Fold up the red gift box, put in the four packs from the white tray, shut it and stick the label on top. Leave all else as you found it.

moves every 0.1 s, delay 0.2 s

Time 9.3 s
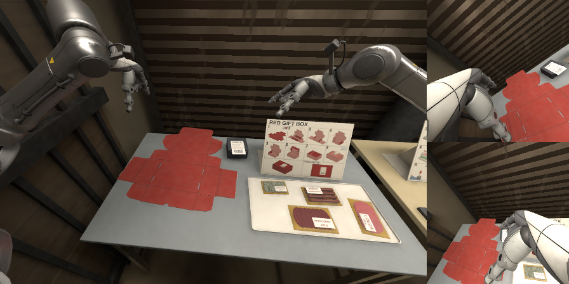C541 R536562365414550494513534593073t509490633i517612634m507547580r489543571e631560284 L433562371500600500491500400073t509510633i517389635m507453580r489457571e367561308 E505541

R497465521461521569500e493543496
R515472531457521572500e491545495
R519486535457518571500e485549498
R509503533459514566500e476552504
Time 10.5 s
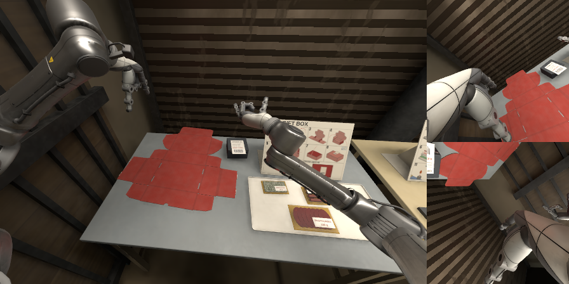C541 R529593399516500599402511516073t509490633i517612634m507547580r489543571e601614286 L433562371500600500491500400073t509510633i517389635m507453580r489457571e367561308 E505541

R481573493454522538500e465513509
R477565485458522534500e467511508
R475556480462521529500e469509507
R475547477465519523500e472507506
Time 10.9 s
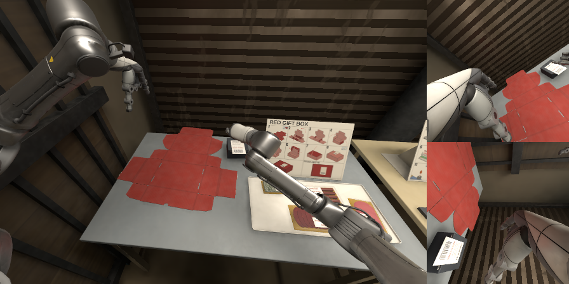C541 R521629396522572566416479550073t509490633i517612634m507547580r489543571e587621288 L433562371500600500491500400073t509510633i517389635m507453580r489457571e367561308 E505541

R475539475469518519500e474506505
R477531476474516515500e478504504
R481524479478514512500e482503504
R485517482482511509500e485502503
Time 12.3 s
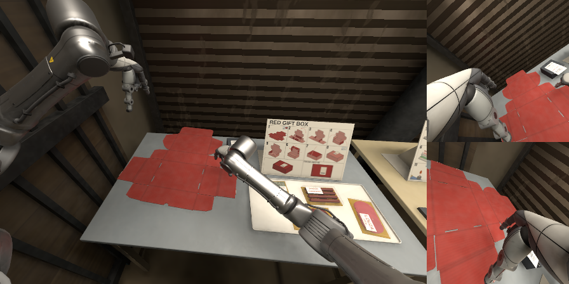C541 R504654378500600501451499587073t509490633i517612634m507547580r489543571e571625290 L433562371500600500491500400073t509510633i517389635m507453580r489457571e368561308 E505541

hold
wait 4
L502501502500502500500
L503507509499505500500e508511506
L504516517498509499500e512520508
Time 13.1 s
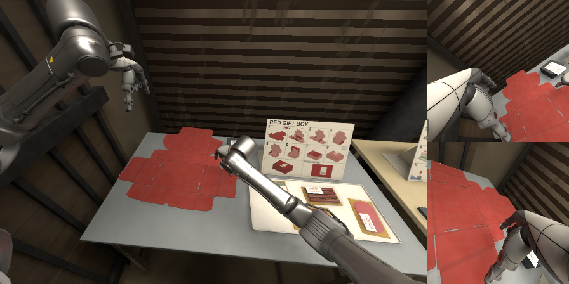C541 R504654378500600501451499587073t509490633i517612634m507547580r489543571e572625290 L433562371500600500491500400073t509510633i517389635m507453580r489457571e368561308 E505541

L504525526497514499500e515530508
L503535532498518499500e518534508
L502547537499520498500e522542506
L500559538500520498500e526548504
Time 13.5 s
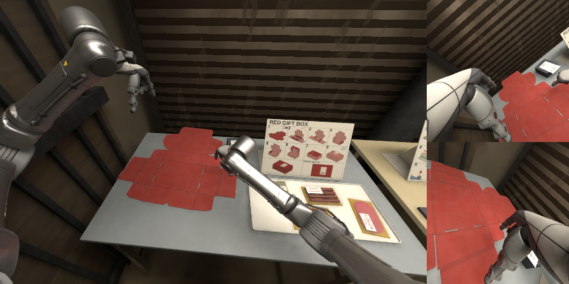C541 R504654378500600501451499587073t509490633i517612634m507547580r489543571e572625290 L434570380501600496475496403073t509510633i517389635m507453580r489457571e373572311 E505541

L499571537502520498500e529553500
L498583533503520499500e530552497
L498589526503519499500e531550493
L498592518504517500500e532548490
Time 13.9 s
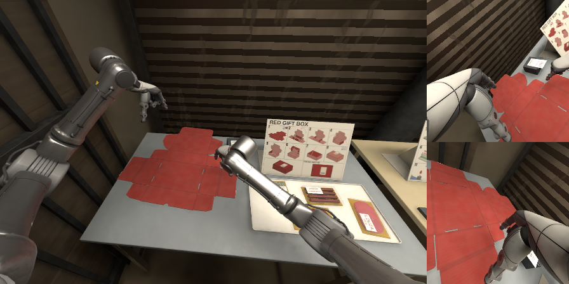C541 R504654378500600501451499587073t509490633i517612634m507547580r489543571e572625290 L434597397503600495447497415073t509510633i517389635m507453580r489457571e385593311 E505541

L499591510505515500500e530543488
L500582502504512501500e527535488
L501568497503510502500e522527489
L502551495503507502500e517520492
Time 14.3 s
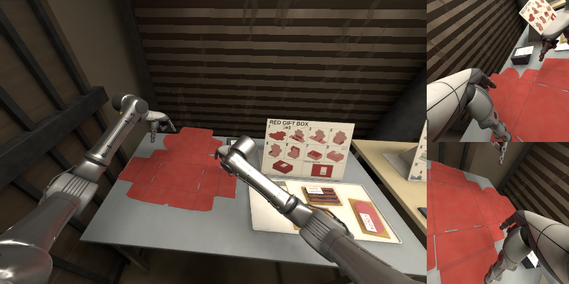C541 R504654378500600501451499587073t509490633i517612634m507547580r489543571e572625289 L433636404503600498428501430073t509510633i517389635m507453580r489457571e396610306 E505541

L502530495502504501500e511512495
L501511497
hold
hold
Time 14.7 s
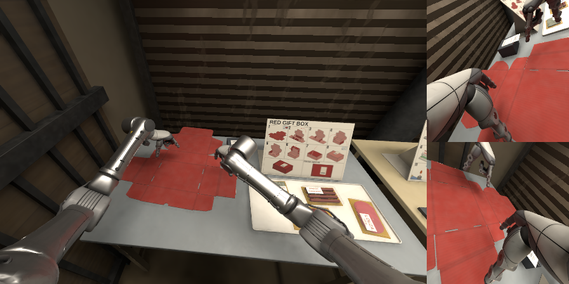C541 R504654378500600501451499587073t509490633i517612634m507547580r489543571e572625290 L433655403501600500422501437073t509510633i517389635m507453580r489457571e400616303 E505541

L501498499
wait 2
L501498498
L502497498
L502497498
hold
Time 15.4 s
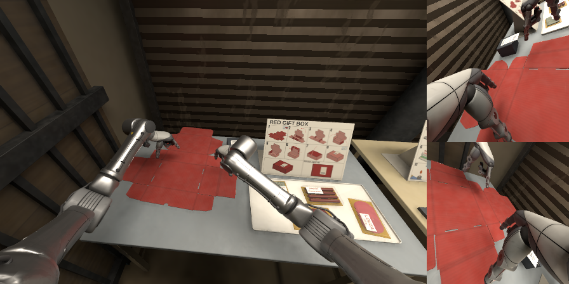C541 R504654378500600501451499587073t509490633i517612634m507547580r489543571e572625290 L433655403501600501422501437073t509510633i517389635m507453580r489457571e400616303 E505541

hold
hold
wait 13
R502519499 L501519499
R502540500 L502539499
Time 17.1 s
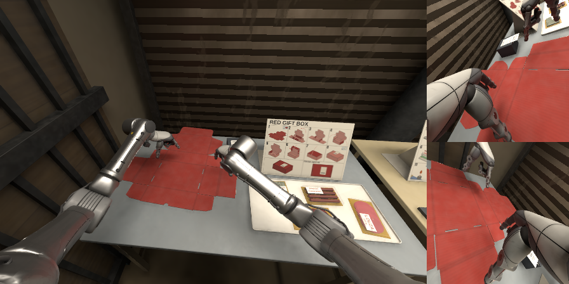C541 R504654378500600501451499587073t509490633i517612634m507547580r489543571e572625290 L434654403501600501422501437073t509510633i517389635m507453580r489457571e400616303 E505541

R503547500 L503546499
R503540500 L503538500
R502529499 L502528499
R500519498 L501518498
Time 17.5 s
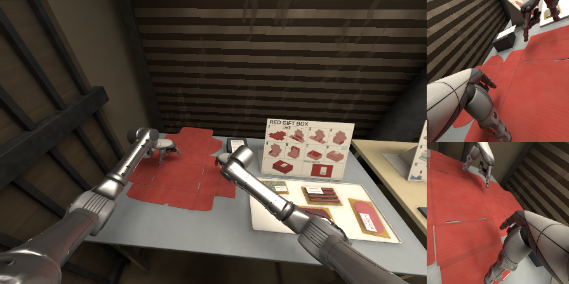C541 R505671378500600501451499587073t509490633i517612634m507547580r489543571e570629285 L434672403501600500422501437073t509510633i517389635m507453580r489457571e405619302 E505541

R500513498 L500512498
R501512498 L500511498
R501507499 L501507499
hold
